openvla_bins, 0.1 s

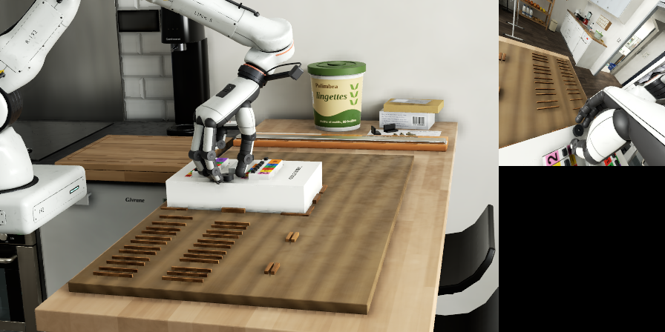R -45 10 1734, 4 97 25, -87 16 -47, 36, tips 21 38 177, 33 95 178, 9 95 178, -14 57 94, -31 55 84. Base. Camera 544, -4 -97 -25

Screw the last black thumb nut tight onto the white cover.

128 128 128 128 89 119 68 128 128 128 128 128 128 128 128 128 128 128 128 128 128 128 128 128 128
